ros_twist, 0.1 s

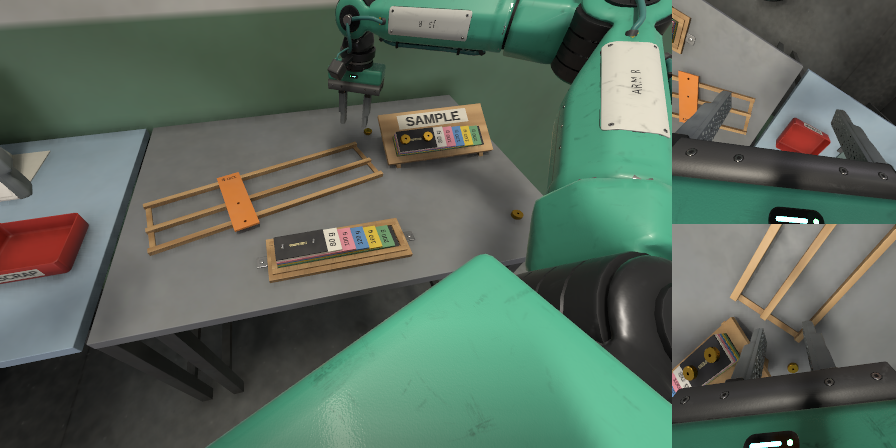R 617 -431 134, -1 1 -100, 78 63 0, 40. L 462 151 319, 0 0 -100, 0 100 0, 110. Base. Camera 119 -44 512, 53 -36 -77, -56 -83 0

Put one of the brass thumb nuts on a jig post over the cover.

right_twist: {linear: {x: 0.144, y: -0.198, z: 0.000}, angular: {x: -0.01, y: -0.08, z: 0.80}}
right_gripper: {position: 0.040}
left_twist: {linear: {x: 0.000, y: 0.000, z: 0.000}, angular: {x: 0.00, y: 0.00, z: 0.00}}
left_gripper: {position: 0.110}
cmd_vel: {linear: {x: 0.000, y: 0.000}, angular: {z: 0.00}}
